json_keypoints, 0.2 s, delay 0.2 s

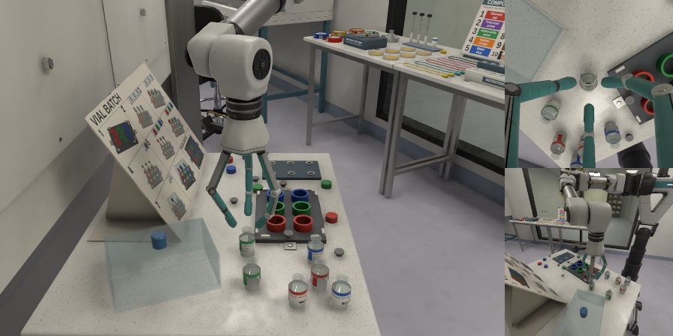R 509 -280 82, 0 0 -100, -99 -13 0, 39, tips 0 -26 200, 22 13 200, -22 13 200. Base. Camera 709 395 536, -27 -85 -45, -95 31 -1
{"arm": {"points": [508.8, -279.4, 202.0, 537.8, -276.0, 81.9, 479.3, -283.4, 82.0], "thumb": [0.0, -26.1, 199.6], "index": [22.3, 13.0, 199.6], "middle": [-22.2, 13.2, 199.6]}, "base": [0.0, 0.0, 0.000]}

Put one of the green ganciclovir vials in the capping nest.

{"arm": {"points": [508.5, -278.3, 161.8, 537.7, -274.9, 41.8, 479.0, -282.3, 41.9], "index": [22.4, 13.2, 199.6], "middle": [-22.3, 13.3, 199.6]}}
